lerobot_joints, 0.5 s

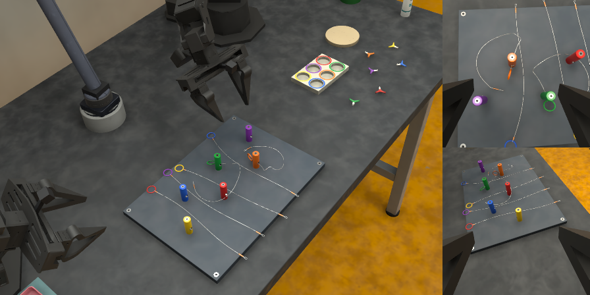R joints -4 -30 138 58 66 89, 306 -329 193, 30 76 -58, 91 -40 -6, 66. L joints 65 19 84 -25 60 -121, 341 37 134, 46 -13 -88, -27 -96 0, 66. Camera 759 -598 819, -40 56 -72, 85 52 -7
{"right_j1.pos": -4.1, "right_j2.pos": -30.0, "right_j3.pos": 138.3, "right_j4.pos": 58.4, "right_j5.pos": 65.7, "right_j6.pos": 88.6, "right_grip.pos": 100, "left_j1.pos": 65.3, "left_j2.pos": 19.3, "left_j3.pos": 83.5, "left_j4.pos": -24.8, "left_j5.pos": 60.1, "left_j6.pos": -121.2, "left_grip.pos": 100}

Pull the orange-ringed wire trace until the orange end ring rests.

{"right_j1.pos": -4.1, "right_j2.pos": -30.0, "right_j3.pos": 138.3, "right_j4.pos": 58.4, "right_j5.pos": 65.7, "right_j6.pos": 88.6, "right_grip.pos": 100, "left_j1.pos": 68.0, "left_j2.pos": 11.5, "left_j3.pos": 98.2, "left_j4.pos": -31.4, "left_j5.pos": 43.3, "left_j6.pos": -126.2, "left_grip.pos": 100}
